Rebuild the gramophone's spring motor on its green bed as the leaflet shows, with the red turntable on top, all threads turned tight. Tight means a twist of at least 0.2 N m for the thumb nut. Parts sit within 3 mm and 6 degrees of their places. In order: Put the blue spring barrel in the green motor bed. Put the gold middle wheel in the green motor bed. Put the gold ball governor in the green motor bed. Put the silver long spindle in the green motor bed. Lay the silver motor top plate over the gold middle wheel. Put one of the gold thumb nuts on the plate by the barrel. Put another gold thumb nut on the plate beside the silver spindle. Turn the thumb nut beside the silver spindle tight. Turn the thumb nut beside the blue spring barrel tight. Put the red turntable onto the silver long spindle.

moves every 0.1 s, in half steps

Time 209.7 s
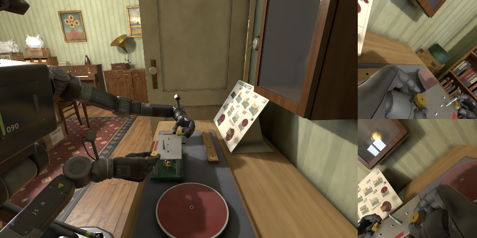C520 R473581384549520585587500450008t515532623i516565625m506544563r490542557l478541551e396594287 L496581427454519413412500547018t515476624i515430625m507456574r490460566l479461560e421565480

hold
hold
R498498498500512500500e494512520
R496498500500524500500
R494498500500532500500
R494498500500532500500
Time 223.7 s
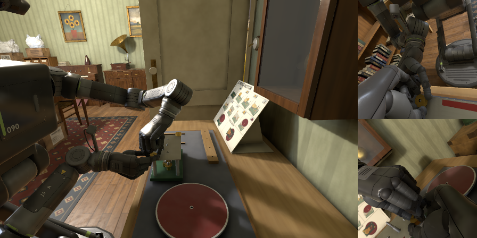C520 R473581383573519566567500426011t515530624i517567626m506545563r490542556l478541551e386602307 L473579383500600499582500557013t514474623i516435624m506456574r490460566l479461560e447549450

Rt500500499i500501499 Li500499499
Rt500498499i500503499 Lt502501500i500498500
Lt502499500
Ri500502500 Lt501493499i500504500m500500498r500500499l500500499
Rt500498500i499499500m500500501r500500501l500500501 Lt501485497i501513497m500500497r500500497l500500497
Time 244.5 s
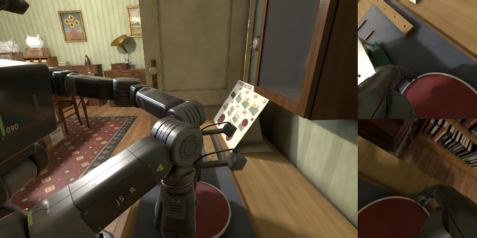C520 R500590326510582557485557420069t515506625i524590625m507590625r490540566l479539560e435553278 L506591356494593464484464408096t515509624i524396624m506395625r490460566l479461560e451531408

Rm499490500 Li500511503m500514501
Ri499487501m499490500
Rm500490500 Li499511503m499514501
Ri499487500m500489499 Li499511503m499515501
Ri499487500 Li499512503
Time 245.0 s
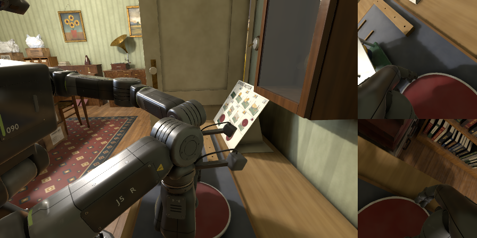C520 R500590326510582556485557419067t515506625i524589626m506588625r490540566l479539560e435553278 L506591357494593464484464408096t515509624i524396625m506395625r490460566l479461560e451531408

hold
Ri499487500 Lm500516502
Lm500515501
Lm500515501
hold
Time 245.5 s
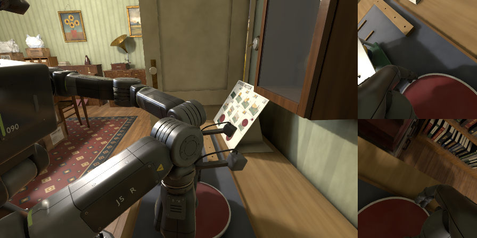C520 R500590326510582556485557419067t515506625i524588625m506587625r490540566l479539560e435553278 L506591357494593464485464408096t515509624i524397625m506396625r490460566l479461560e451531408

Li500512502m500516501
Rm500490500
hold
Ri499486500
Ri499486499
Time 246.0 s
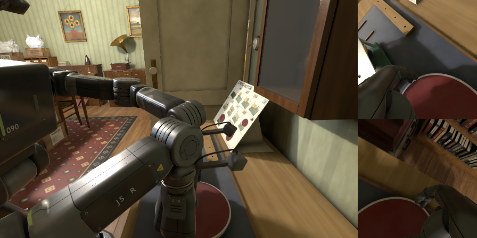C520 R500590326510582556485557419067t515506625i524588625m506588626r490540566l479539560e435553278 L506591357494593465485464408096t515509624i524398625m506397625r490460566l479461560e451531408

Li499511503
R500472518e508480498 L490472486
R500438518m500491499e516450490 L490438486i499511503
R500402518e520422486 L492402486
R498384518e520408490 L492386486m500516500
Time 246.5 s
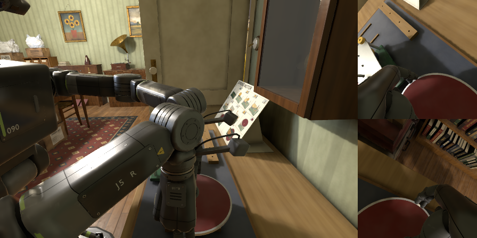C520 R500581326510582556485557419066t515506625i524587625m507587626r490540566l479539560e437544276 L506581357494593465485464408096t515509624i524397625m506397625r490460566l479461560e452526409

R494380526e518400496 L486382496496502500500e498428502
R488390542504496498500m499491499e518402504 L478392512496500500500m500517500e502428526
R480418568504494498500i499487500e518414514 L468418536496498500500e504438562
R472452592506492498500e518432524 L458454560494496500500e508458592
R466478606506490500500m500491499e520456534 L452482576494496502500e502466608
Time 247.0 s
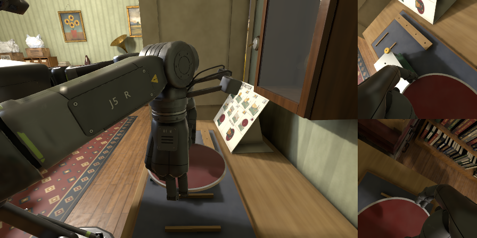C520 R497559334509582556487557419067t515506625i524588625m506588625r490540566l479539560e441522276 L502559365496593465487464408096t515509624i524398625m506397625r490460566l479461560e453510422

R462492608506490500500e522468540 L450496580496496502500e494474606
R460496610504490498500e524480548 L450498580496496502500i500511502e490478600
R460496606504490498500e524490554 L450496576496494502500e484474594
R462496606506490500500e526498560 L450496578496494502500e476478592
R460496608506492500500e524500564 L450498578496494502500i499511502e474486592
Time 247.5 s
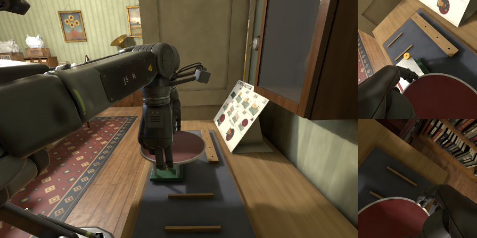C520 R489559357506582556492557418067t515506625i524588625m506588625r490540566l479539560e446517287 L491559388498593464492464407096t515509624i524398625m507397625r490460566l479461560e450503449

R460498610506492500500i499485500e524500570 L450498580496496502500
R460498610506490498500 L452496580496496500500m499517501
R466504592 L460502564496496500500
R474512568506494500500m500490499 L470514540m499518501
R484512542 L482514512496500502500
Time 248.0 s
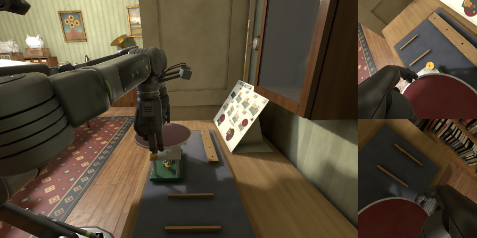C520 R481560376503583556496556418067t515506625i524588625m506588625r490540566l479539560e450517301 L482560408499593464496464407096t515509624i523397625m506397625r490460566l479461560e442504469

R492506524i499484499m500489498 L492508494i500512503
L496498486
Lm500519501
Li500513503
hold
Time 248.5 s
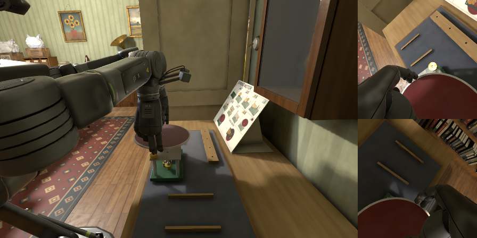C520 R480562379502583556496556418066t515506625i524587625m506587624r490540566l479539560e451518302 L481563410499593464497464407096t515509624i524397625m506396625r490460566l479461560e441505470

Rm500490500
R496502514 L498502484
R496506512m499491500 L498508482i500514503
R496506512 Lm501520500
hold
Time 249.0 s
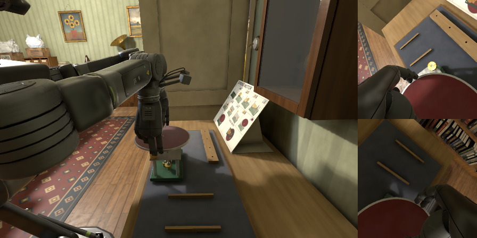C520 R480564378502582557496557418066t515506625i524588625m506588625r490540566l479539560e451519302 L481564410498593464497464407096t515509624i524397625m507397625r490460566l479461560e442505470

hold
hold
Ri499484500 Li499514504m499520501
L498498484i498514503
R496500514 L498500484
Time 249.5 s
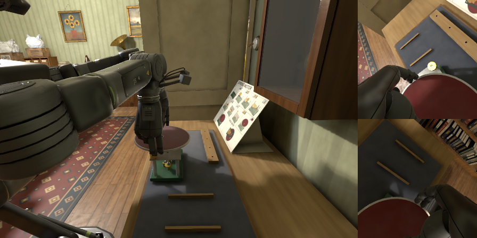C520 R480564378502582557496557418067t515506625i524588625m506588625r490540566l479539560e451519302 L481564410499593464497464407096t515509624i524398625m506397625r490460566l479461560e442505470

R494502514 L496502484
R494504514m500490499 L496504484i499513503
hold
R496500514 L496500484
Ri498483499m500489499
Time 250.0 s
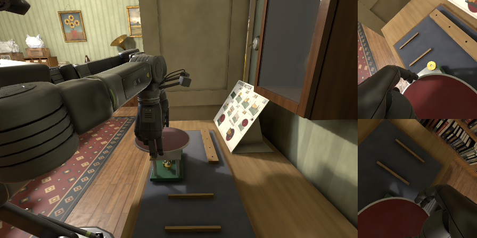C520 R480565378502582557496557418067t515506625i524588626m506588625r490540566l479539560e451520301 L481566410499593464497464407096t515509624i523398626m506398625r490460566l479461560e442506470

hold
hold
Ri499483499
R494496514506498498500 Li500512503
R494498514506498496500 L496500482496500496500
R494502514 L496504482494500494500
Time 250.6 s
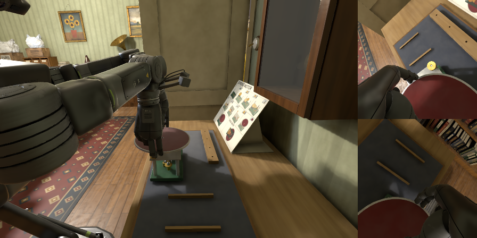C520 R480565378503582557497557418066t515506625i523587625m506587625r490540566l479539560e451520301 L481566410499593464497464407096t515509624i524398626m506398625r490460566l479461560e442506470

R494506516506498496500 L496506482494502496500
R494508516 L496508484
R496510516 L498508484i499512502
R496510516i499483499 L498510484
R496508516 L498508482i499512502m500518501
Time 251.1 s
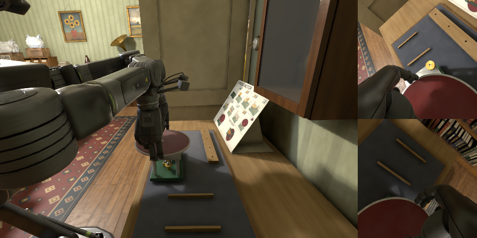C520 R480568378504583556498556417066t515506625i523588625m506587625r490540566l479539560e451521301 L481569410501593464497464407095t515509624i523399626m506399626r490460566l479461560e442508471

R494506516 L496508482i500510501
Li500509501m500517500
Rm500490500 L496500482i500507501
R496496516 Li500506500
R496496516506498500500 Li500504500m500516500
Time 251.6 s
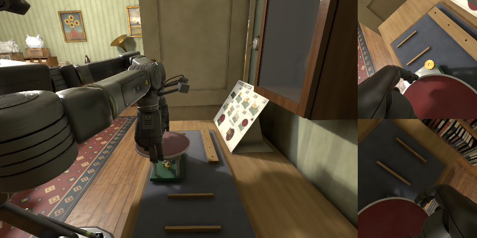C520 R480570378504583556498556417066t515506625i524588625m506588625r490540566l479539560e451522301 L481570410501593464497464407096t515509624i524398626m506398626r490460566l479461560e442508471

Li500504500
Ri499483499m500490499
hold
Li500507502m500520501
R494496508 L496496490
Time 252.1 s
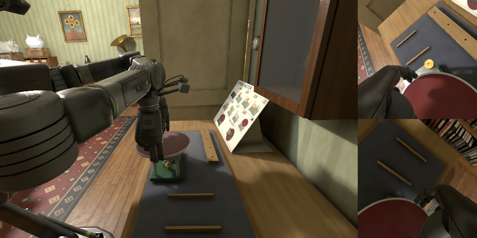C520 R480570378504582556498557418065t515506625i524586625m507587626r490540566l479539560e451522301 L481570409501593464496464407096t515509624i524395624m507395625r490460566l479461560e442508471

R494496498 L498496500i500508503
R494496490 L498496508m499521501
R494496484i499487499m500494499 L498494514i499507502
R496480476i499491500m500498500 L498480520
R496452468i499495500m500501500e492474472 L500456528i500497499m500510499e482478520
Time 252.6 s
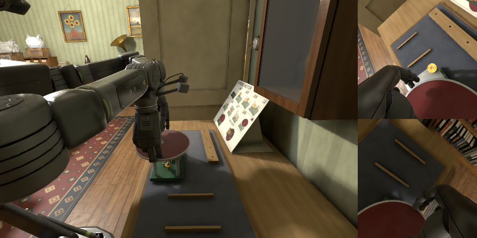C520 R480567374504581558498558419054t515506625i523572625m507579625r490540566l479539560e450522297 L481568414501592462496462408085t515509624i523404627m506413626r490460566l479461560e440509474

R498440462498496492500i500510501m500507501 L502442534500504494500i500494499m500502500
R502446464496486480500i501513500m500508500 L502444538502514484500m501489500
R504466470494480472500i501512500 L504460536502522476500i500497499m501484500
R506478476492478468500m500503500 L506474530502524472500m501486499
R506488480492478468500i500503500 L506486524502524470500m500492499
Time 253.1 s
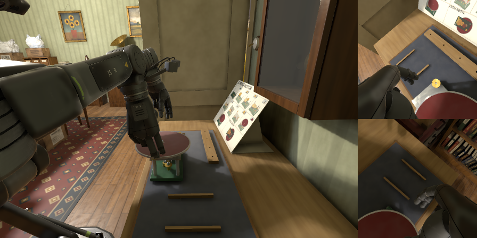C520 R481558367512582555521552417066t515506625i524586625m507587625r490540566l479539560e447515289 L483558422511592462476465409095t515509624i523398625m507399625r490460566l479461560e432504483

R508492480492478468500 L506492522502524470500
R506494480492480468500 L506494522504524470500
R506494482492480468500 L506496520504524470500
R506496482492478468500 L504496520502524470500
R508496482492478468500e484494470 L504496522502524470500
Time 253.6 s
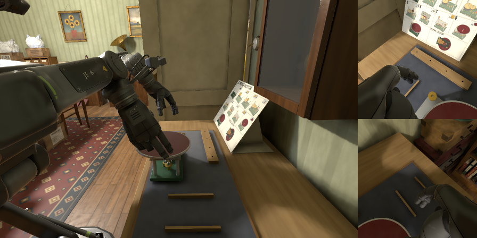C520 R484557362524581553549537421066t515506625i523587625m507587625r490540566l479539560e444514282 L486557428526588460450477417096t515509624i523397625m506398625r490460566l479461560e423508493

R506494482492478468500 L506494522502526470500
R506494482492478468500 L506494522502526470500
R506498482492480468500 L506496520502524470500
R506498482494480468500 L506496520502524470500
R506496482494478468500 L506496522502524470500
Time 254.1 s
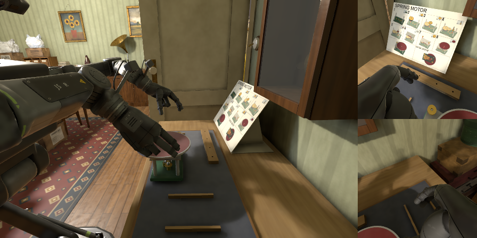C520 R486556358537576553570515430066t515506625i523587625m507587625r490540566l479539560e439515274 L488557433538580455429494430096t515509624i523397625m506398625r490460566l479461560e410514502

R506496482492478468500 L506496522502524470500
R506496482492478468500e476508466 L506496522502524470500
R506498480492480468500e474510464 L506496522502524470500
R508496480492480466500e472514462 L506496522502524470500
R508498480494478468500 L506494522502524470500
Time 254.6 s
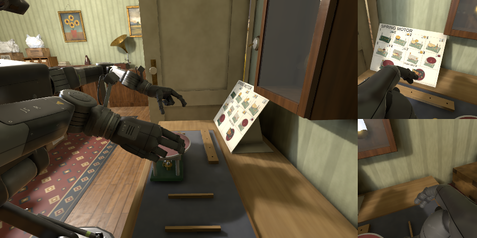C520 R489555354547568556583488445066t515506625i523587625m507587625r490540566l479539560e433518265 L491556439547570447417516447096t515509624i523397625m506398625r490460566l479461560e395520508

R508498482494478468500 L508494522502524470500
R506496480494478468500 L508496524502524470500
R506496480492478468500 L508496522502524470500
R508496480492480468500 L508496522502524470500
R506498484494484474500e472514474 L504496516502520478500
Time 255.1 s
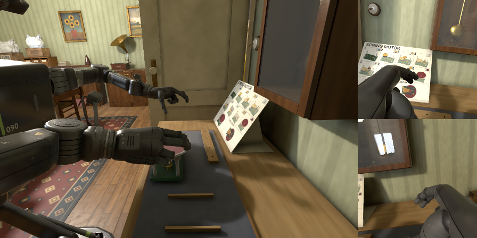C520 R491555350553559561585462463066t515506625i523587625m507587625r490540566l479539560e424524256 L493555444552559438414538465096t515509624i523397625m506398625r490460566l479461560e385523511

L500498508502512488500
L498496502500504496500
hold
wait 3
R498498498 L500498496
R498498496 L500498494
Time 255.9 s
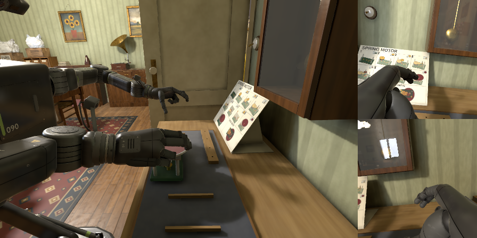C520 R492555349554557562584459465066t515506625i523587625m507587625r490540566l479539560e422524254 L493555445551557436414541468096t515509624i523397625m506398625r490460566l479461560e384524511

hold
hold
hold
hold
hold
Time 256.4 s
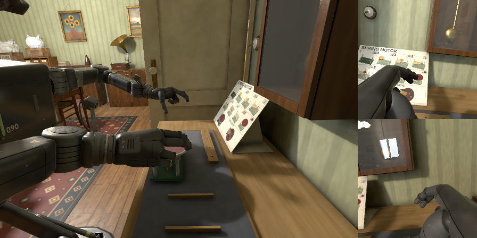C520 R492555349554557562584459465066t515506625i523587625m507587625r490540566l479539560e422524254 L494555444551557436414541468096t515509624i523397625m506398625r490460566l479461560e385524511

hold
hold
hold
hold
hold
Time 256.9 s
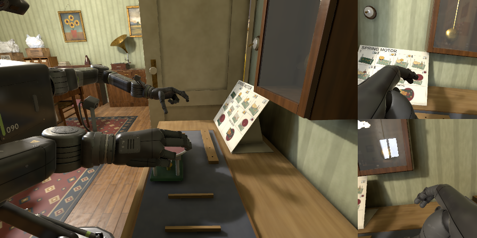C520 R492555349554558562584459465066t515506625i523587625m507587625r490540566l479539560e422524254 L494555444551557436414541468096t515509624i523397625m506398625r490460566l479461560e385524511

done
